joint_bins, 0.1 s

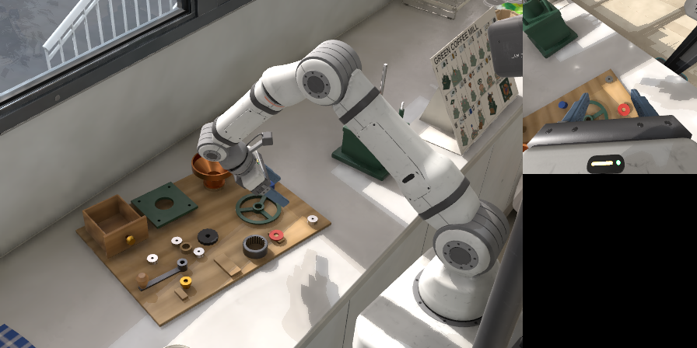R joints -11 47 94 -30 74 -27, 546 -15 139, -38 -56 -74, -82 57 -1, 77. Torso joints 536. Base. Camera -281 953 1233, 52 -57 -64, -73 -69 2

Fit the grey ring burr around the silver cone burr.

121 133 125 132 128 133 177 128 128 128 128
